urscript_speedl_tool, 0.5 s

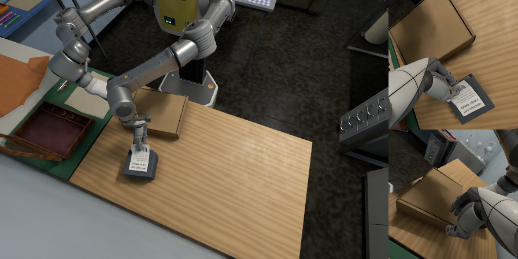R -339 670 446, 0 100 0, 95 0 -30, 36, tips 14 25 134, 25 77 135, 6 76 135, -11 77 131. L -216 700 252, -7 72 -69, -8 -69 -72, 0, tips 18 -44 134, 25 -56 136, 6 -57 136, -11 -52 131. Base. Camera 812, 1 90 43, 100 -1 0

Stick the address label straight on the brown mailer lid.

speedl(in_tool([0.000, 0.000, 0.000, 0.00, 0.00, 0.00]), a=5) # right
rq_move(167) # right
set_thumb([0.000, 0.000, 0.000]) # right
set_index([0.000, 0.000, 0.000]) # right
set_middle([0.000, 0.000, 0.000]) # right
set_ring([0.000, 0.000, 0.000]) # right
speedl(in_tool([0.000, 0.000, 0.000, 0.00, 0.00, 0.00]), a=5) # left
rq_move(255) # left
set_thumb([0.000, 0.000, 0.000]) # left
set_index([0.001, -0.002, 0.001]) # left
set_middle([0.000, 0.000, 0.000]) # left
set_ring([0.000, 0.000, 0.000]) # left
set_base([0.000, 0.000, 0.000])
